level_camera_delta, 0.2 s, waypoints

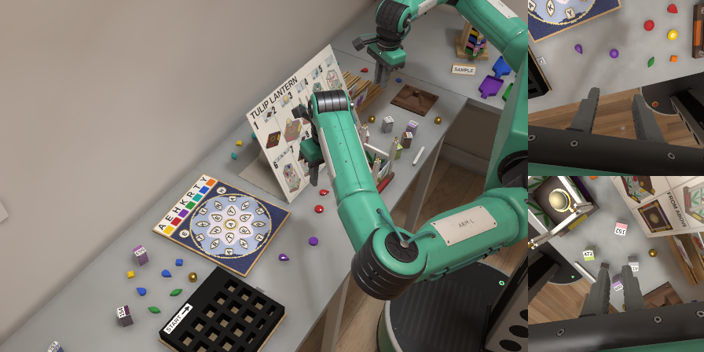R 330 921 1236, 0 100 0, -47 0 88, 16. L 133 913 856, 1 100 -1, 87 0 50, 40. Base. Camera 1176, -1 73 68, 100 1 0

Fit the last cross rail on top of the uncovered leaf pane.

R500500500 L500500500 B504516430
